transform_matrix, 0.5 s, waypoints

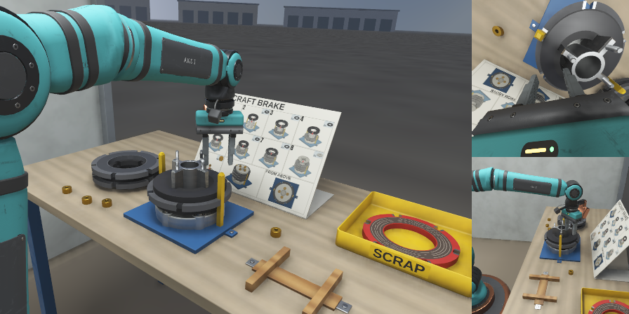R 671 -128 158, 0 0 -100, -35 94 0, 49. Camera -147 -336 482, 92 18 -35, 21 -98 4
matrix: -0.937 -0.349 -0.001 0.671 -0.349 0.937 0.000 -0.128 0.001 0.000 -1.000 0.158; gripper: 0.049

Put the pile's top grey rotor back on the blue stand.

matrix: -0.937 -0.348 -0.002 0.698 -0.348 0.937 0.000 -0.089 0.002 0.001 -1.000 0.204; gripper: 0.060
